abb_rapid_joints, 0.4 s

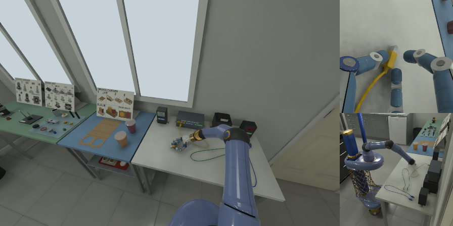R joints 10 68 23 78 -138 -54 111, 569 243 27, -13 80 -58, 81 42 40, 26, tips 0 -21 147, 18 10 147, -18 10 147. Torso joints 542. Base. Camera 25 169 779, 77 16 -62, 20 -98 0
MoveAbsJ [9.7,67.6,22.5,78.3,-137.7,-53.9,110.9], vmax, fine, tool0;
g_MoveTo 25.7;
Set_thumb [0.0,-21.3,146.7];
Set_index [17.6,10.4,146.8];
Set_middle [-17.9,10.5,146.5];
Set_torso [542.2];
Set_base [0.0,0.0,0.0];

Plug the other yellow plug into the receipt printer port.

MoveAbsJ [9.5,68.3,22.4,78.2,-137.4,-53.3,110.4], vmax, fine, tool0;
g_MoveTo 24.6;
Set_thumb [0.0,-19.6,146.7];
Set_index [16.1,9.4,146.8];
Set_middle [-16.8,10.0,146.6];
Set_base [0.2,0.0,0.0];
